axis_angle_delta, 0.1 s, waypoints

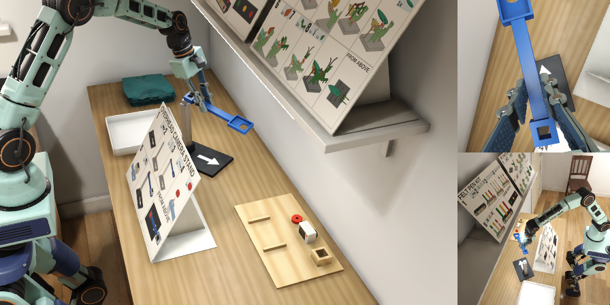R 592 252 1020, 30 -11 -95, -81 -55 -19, 21. Base. Camera 225 -1049 1788, 27 77 -58, 95 -32 0

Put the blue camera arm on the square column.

position: -0.4 3.7 1.3; rotation: -0.96 0.27 0.12 9.2; gripper: 0.0
base: 0.0 0.0 0.0
